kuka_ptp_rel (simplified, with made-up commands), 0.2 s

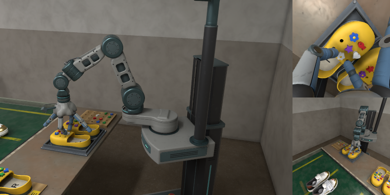R joints 25 -20 13 118 0 50 112, 543 -98 75, 0 0 -100, -46 -89 0, 24, tips 0 -22 158, 122 0 140, 0 21 157, -122 0 140. Torso joints 536. Base. Camera 451 1114 722, -24 -90 -37, -97 25 2

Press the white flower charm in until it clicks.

PTP_REL {A1 -0.05, A2 0.01, A3 -0.25, A4 -0.07, A5 -0.01, A6 0.32, A7 0.04}
GRIP(24.7)
SET_index({index_x 1.9, index_y 0.0, index_z -1.6})
